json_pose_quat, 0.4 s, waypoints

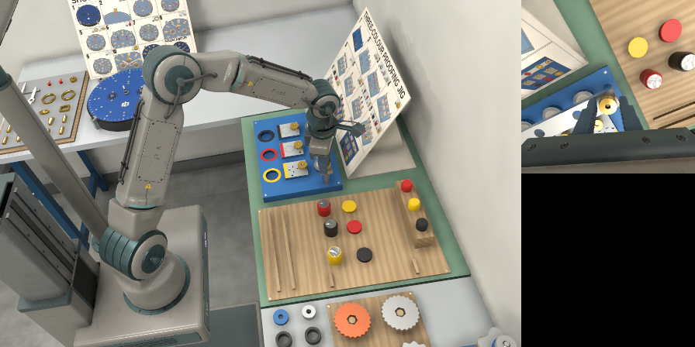R 516 243 94, 0 0 -100, -38 -93 0, 33. Base. Camera 400 -576 1037, -4 66 -75, 99 -10 -14
{"arm": {"position": [0.516, 0.243, 0.094], "rotation": [0.000, 0.981, -0.194, 0.000], "gripper": 0.033}, "base": [0.000, 0.000, 0.000]}

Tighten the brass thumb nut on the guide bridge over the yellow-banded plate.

{"arm": {"rotation": [0.000, 0.956, 0.294, 0.000]}}
